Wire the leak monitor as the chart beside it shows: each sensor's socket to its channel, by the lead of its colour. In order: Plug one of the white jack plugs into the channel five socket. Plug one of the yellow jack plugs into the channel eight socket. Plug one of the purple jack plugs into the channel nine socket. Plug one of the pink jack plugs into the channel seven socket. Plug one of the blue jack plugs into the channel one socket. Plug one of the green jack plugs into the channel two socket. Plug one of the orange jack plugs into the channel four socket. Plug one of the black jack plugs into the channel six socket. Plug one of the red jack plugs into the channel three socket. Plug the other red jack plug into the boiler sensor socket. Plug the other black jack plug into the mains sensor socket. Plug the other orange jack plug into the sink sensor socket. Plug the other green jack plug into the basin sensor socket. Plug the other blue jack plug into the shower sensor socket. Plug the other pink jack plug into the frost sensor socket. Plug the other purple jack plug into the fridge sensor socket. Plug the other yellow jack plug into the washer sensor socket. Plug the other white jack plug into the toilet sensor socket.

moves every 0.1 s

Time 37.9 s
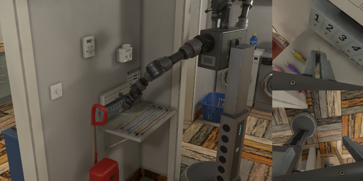C519 R667573855500600500546500589110e734505864 L466710738437576512512495599010e529613686

L532486534498519500500
L529493536498519500500
L517503535498519501500
L501510532499518501500
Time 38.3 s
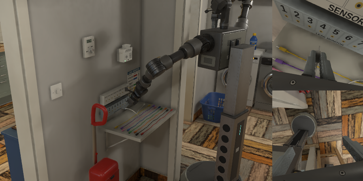C519 R667573855500600500546500589110e734505864 L477707751441577526538498593010e529611685

L488513524499515501500
L483512517499512500500
L488507508
L496502502500502500500
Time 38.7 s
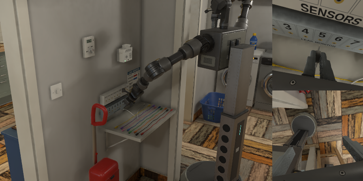C519 R666573855500600500546500589110e734505864 L472712759446577534553500585010e528616690

hold
hold
L500500500
hold
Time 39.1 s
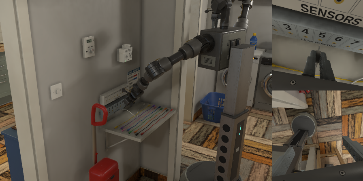C519 R667573855500600500546500589110e734505864 L473711759445576534553500585010e529616690

L497500502
L494499503
L493499505
L493499505
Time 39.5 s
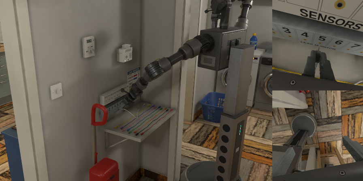C519 R667573855500600500546500589110e734505864 L471711760446577534553500585010e528617692

L492499505
L491499504
L492500505
L491500505
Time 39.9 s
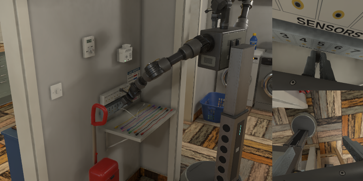C519 R667573855500600500546500589110e734505864 L468711761446577534553500585010e528618694

L490500506
L491500506
L490500506
hold
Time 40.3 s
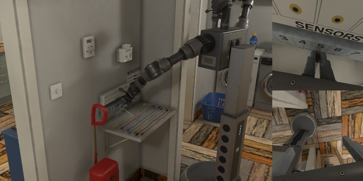C519 R668573855500600500546500589110e734505864 L467711762447578533553500585010e527618695

L490500505
L490500506
hold
hold
L489500506
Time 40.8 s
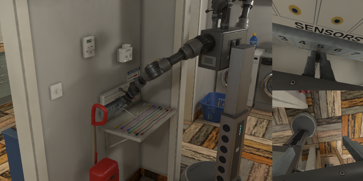C519 R668572855500600500546500589110e734505864 L467711762447578533553500585010e527618695

hold
L488500507
hold
hold
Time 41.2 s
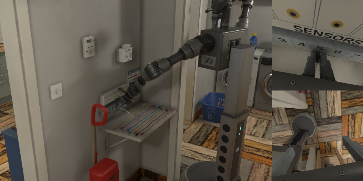C519 R667573855500600500546500589110e734505864 L466711762447578533553500585010e527618696

hold
L491499506
L490499506
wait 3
L489499507
L488499507
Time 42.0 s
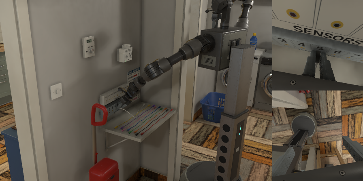C519 R668572855500600500546500589110e734505864 L466711762447578533553500585010e527618696

hold
hold
hold
L493499504
L498499501
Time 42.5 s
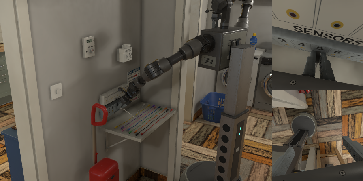C519 R667573855500600500546500589110e734505864 L466711762447578533553500585010e527618696

L500499500
L501499500
hold
hold
